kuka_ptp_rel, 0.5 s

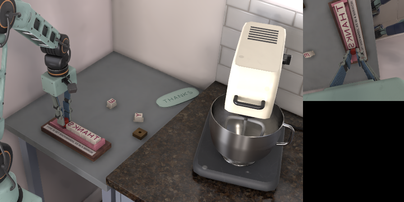R joints -10 16 1 121 -1 43 110, 421 75 913, 1 -1 -100, -99 13 -1, 19. Torso joints 312. Base. Camera -486 -730 1903, 70 37 -61, 49 -87 3

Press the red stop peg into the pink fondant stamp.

PTP_REL {A1 -0.11, A2 2.33, A3 -0.13, A4 0.33, A5 -0.07, A6 -2.52, A7 0.06}
GRIP(0.0)
